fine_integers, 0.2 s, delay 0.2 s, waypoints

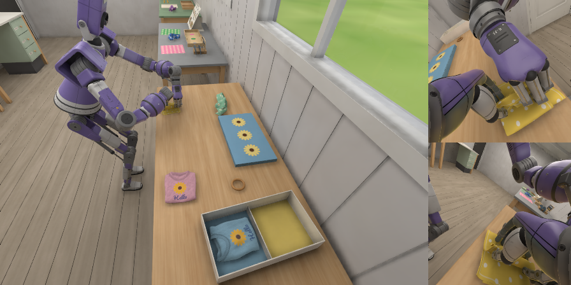R 396 -41 28, -6 15 -99, -15 98 16, 21, tips 15 29 124, 21 65 126, 4 64 126, -14 64 123. L 481 -26 32, -11 14 -98, -15 98 16, 22, tips 15 -28 124, 21 -66 126, 4 -64 125, -13 -64 123. Base. Camera 507 -1253 841, 15 70 -70, 98 -18 4
39648,-4080,2831,2317,-30780,-2369,2065,1485,2880,12444,2111,6454,12616,365,6437,12565,-1352,6442,12264,48063,-2573,3156,2423,-30255,-2301,2207,1513,-2772,12424,2103,-6566,12611,418,-6391,12524,-1265,-6434,12267,0,0,0

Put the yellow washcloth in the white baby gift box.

39640,-3799,3016,2333,-30869,-1361,3695,1485,2026,12446,2097,7296,12563,360,7248,12575,-1254,7279,12149,48002,-2441,3332,2383,-30358,-1310,3667,1468,-2113,12441,2104,-7220,12599,420,-7238,12520,-1240,-7260,12131,3,14,0
